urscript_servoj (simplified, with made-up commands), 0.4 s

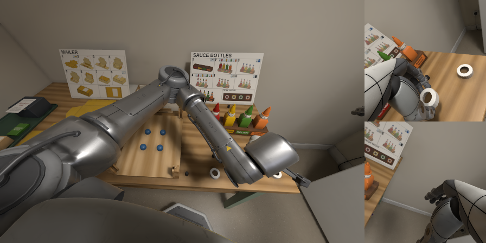R joints 52 105 -42 107 -87 59 -155, 538 -439 247, 0 0 -100, 100 0 0, 104, tips 9 -10 133, 25 112 135, 6 113 135, -11 113 131. L joints 86 13 -87 129 44 -99 117, 411 -164 78, 0 0 -100, -96 27 0, 34, tips 14 -23 134, 26 -74 136, 7 -73 135, -11 -47 60. Torso joints 695. Base. Camera 129 23 531, 62 22 -75, 33 -94 0
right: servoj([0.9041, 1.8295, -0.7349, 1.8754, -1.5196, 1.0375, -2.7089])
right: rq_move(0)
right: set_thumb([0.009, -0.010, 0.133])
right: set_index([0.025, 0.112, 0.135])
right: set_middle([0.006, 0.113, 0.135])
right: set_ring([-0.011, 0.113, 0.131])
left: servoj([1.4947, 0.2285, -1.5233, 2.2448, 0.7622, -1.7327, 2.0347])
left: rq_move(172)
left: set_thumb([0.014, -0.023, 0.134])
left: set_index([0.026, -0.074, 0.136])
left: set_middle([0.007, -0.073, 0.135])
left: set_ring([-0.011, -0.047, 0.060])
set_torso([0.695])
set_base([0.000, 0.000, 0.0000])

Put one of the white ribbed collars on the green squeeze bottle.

right: servoj([0.9003, 1.8288, -0.7267, 1.8740, -1.5182, 1.0418, -2.7100])
right: set_middle([0.007, 0.113, 0.135])
left: servoj([1.6939, 0.2629, -1.4748, 2.1497, 1.0383, -1.7483, 2.2415])
left: rq_move(208)
left: set_thumb([0.015, -0.044, 0.130])
left: set_index([0.025, -0.063, 0.133])
left: set_middle([0.006, -0.063, 0.132])
set_torso([0.694])
set_base([0.000, 0.000, 0.0001])
